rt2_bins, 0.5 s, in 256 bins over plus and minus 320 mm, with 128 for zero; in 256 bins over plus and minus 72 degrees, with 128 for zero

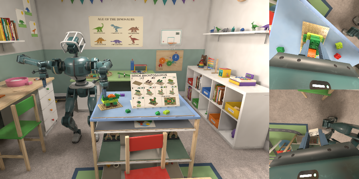R 327 -249 131, 1 -1 -100, -97 -22 0, 30. L 621 354 118, 0 0 -100, -94 -35 0, 30. Base. Camera 1921 495 584, -95 8 -31, 9 100 0

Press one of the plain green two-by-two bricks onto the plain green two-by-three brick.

0 128 128 128 128 128 128 254 128 128 122 128 128 128 255 128 128 128
